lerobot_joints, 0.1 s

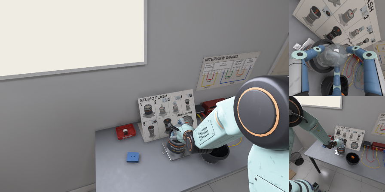R joints 4 22 126 -2 -30 61, 572 -40 185, 81 -5 -58, 24 -88 41, 64, tips 0 -44 146, 31 19 146, -34 20 147. Torso joints 277. Base. Camera 62 203 748, 84 -7 -54, -8 -100 0
{"j1.pos": 4.1, "j2.pos": 21.5, "j3.pos": 126.3, "j4.pos": -1.8, "j5.pos": -30.3, "j6.pos": 61.1, "grip.pos": 45, "thumb_x.pos": 0.0, "thumb_y.pos": -43.8, "thumb_z.pos": 146.3, "index_x.pos": 31.2, "index_y.pos": 18.7, "index_z.pos": 146.4, "middle_x.pos": -34.4, "middle_y.pos": 20.1, "middle_z.pos": 146.6, "t1.pos": 276.6, "forward.pos": 0.0, "left.pos": 0.0, "turn_left.pos": 0.0}

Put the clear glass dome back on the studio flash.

{"j1.pos": 4.3, "j2.pos": 18.4, "j3.pos": 126.1, "j4.pos": -2.3, "j5.pos": -26.9, "j6.pos": 61.6, "grip.pos": 55, "thumb_x.pos": 0.0, "thumb_y.pos": -54.3, "thumb_z.pos": 146.3, "index_x.pos": 42.1, "index_y.pos": 25.3, "index_z.pos": 146.3, "middle_x.pos": -43.2, "middle_y.pos": 26.0, "middle_z.pos": 146.6, "t1.pos": 276.7, "forward.pos": 0.0, "left.pos": -0.2, "turn_left.pos": 0.0}
